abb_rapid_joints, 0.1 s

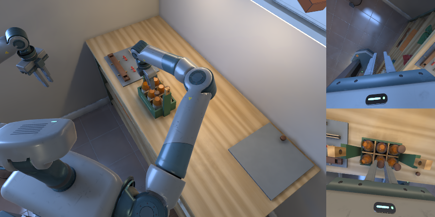R joints 106 7 -107 80 -80 81 -72, 671 16 181, 12 -9 -99, -61 -79 0, 26. L joints 100 80 -79 117 -78 108 -50, 445 481 257, 0 0 -100, 100 0 0, 24. Torso joints 727. Base. Camera 12 -298 1034, 52 19 -83, 35 -94 0
T_ROB_R: MoveAbsJ [106.4,7.1,-107.0,80.1,-79.9,81.1,-72.2], vmax, fine, tool0;
T_ROB_R: g_MoveTo 26.2;
T_ROB_L: MoveAbsJ [100.4,80.0,-78.8,117.3,-78.3,107.9,-50.5], vmax, fine, tool0;
T_ROB_L: g_MoveTo 23.7;
Set_torso [727.5];
Set_base [0.0,0.0,0.0];

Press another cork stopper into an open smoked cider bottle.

T_ROB_R: MoveAbsJ [107.0,7.1,-106.6,80.3,-79.5,81.6,-72.1], vmax, fine, tool0;
T_ROB_R: g_MoveTo 0.0;
T_ROB_L: MoveAbsJ [100.5,80.2,-78.8,117.5,-78.3,107.9,-50.5], vmax, fine, tool0;
Set_base [0.0,0.1,0.0];
